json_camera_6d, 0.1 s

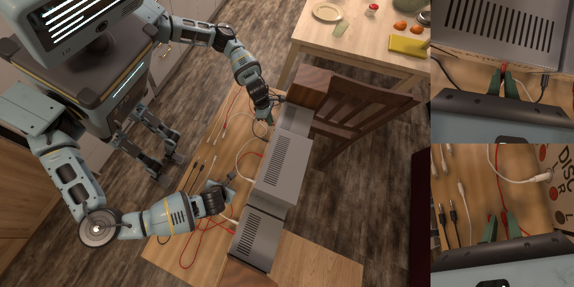R 39 175 810, 23 -2 97, 90 39 -20, 22. L 267 -103 933, 47 56 68, -41 82 -39, 10. Base. Camera 844, -2 -44 -90
{"right": {"position": [0.039, 0.175, 0.810], "rotation": [0.371, -0.922, -0.110, 0.900, 0.386, -0.203], "gripper": 0.022}, "left": {"position": [0.267, -0.103, 0.933], "rotation": [0.780, 0.096, -0.618, -0.412, 0.823, -0.392], "gripper": 0.010}, "base": [0.000, 0.000, 0.000]}

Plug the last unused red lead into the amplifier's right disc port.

{"right": {"position": [0.040, 0.175, 0.810], "rotation": [0.372, -0.922, -0.110, 0.900, 0.387, -0.202], "gripper": 0.022}, "left": {"position": [0.277, -0.100, 0.931], "rotation": [0.775, 0.086, -0.626, -0.409, 0.823, -0.393], "gripper": 0.000}, "base": [0.000, 0.000, 0.000]}
